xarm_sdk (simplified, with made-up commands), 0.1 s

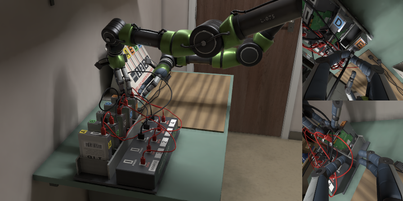R 680 -41 142, 45 69 -57, 54 -72 -44, 28, tips 0 -23 145, 12 22 147, -12 22 147. L 741 42 186, -21 10 -97, 60 -78 -21, 12, tips 0 1 142, 12 -12 143, -12 -42 147. Base. Camera 318 1142 690, 24 -87 -43, -96 -26 -2
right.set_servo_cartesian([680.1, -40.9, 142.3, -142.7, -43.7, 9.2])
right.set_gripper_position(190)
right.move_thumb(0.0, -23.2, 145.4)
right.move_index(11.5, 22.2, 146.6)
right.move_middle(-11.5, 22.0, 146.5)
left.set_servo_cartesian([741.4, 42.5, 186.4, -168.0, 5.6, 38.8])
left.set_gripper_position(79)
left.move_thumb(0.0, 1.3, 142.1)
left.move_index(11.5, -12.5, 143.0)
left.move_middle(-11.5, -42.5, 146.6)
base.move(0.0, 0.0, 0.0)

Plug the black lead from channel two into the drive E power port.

right.set_servo_cartesian([686.7, -30.3, 133.4, -142.7, -43.7, 9.2])
right.set_gripper_position(194)
right.move_thumb(0.0, -23.5, 145.5)
right.move_index(11.5, 22.5, 146.7)
right.move_middle(-11.5, 22.4, 146.6)
left.set_servo_cartesian([740.5, 42.5, 187.0, -168.0, 5.7, 38.8])
left.set_gripper_position(0)
left.move_thumb(0.0, -21.5, 126.4)
left.move_index(11.5, 17.2, 125.8)
left.move_middle(-11.5, -42.7, 146.6)
base.move(0.0, -0.2, 0.0)
